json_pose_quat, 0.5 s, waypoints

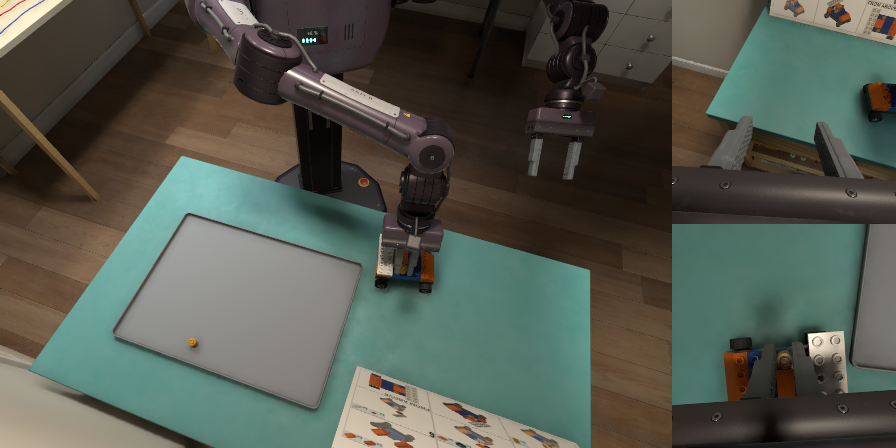R 591 73 82, 33 -11 -94, -32 -95 0, 14. L 493 394 201, 73 -24 -64, -31 -95 1, 60. Base. Camera 883 -130 807, -50 10 -86, 20 98 0
{"right": {"position": [0.591, 0.073, 0.082], "rotation": [0.027, 0.972, -0.158, 0.173], "gripper": 0.014}, "left": {"position": [0.493, 0.394, 0.201], "rotation": [0.070, 0.895, -0.142, 0.418], "gripper": 0.060}, "base": [0.000, 0.000, 0.000]}

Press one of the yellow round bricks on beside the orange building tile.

{"right": {"position": [0.590, 0.074, 0.075], "rotation": [0.031, 0.971, -0.157, 0.175], "gripper": 0.007}}
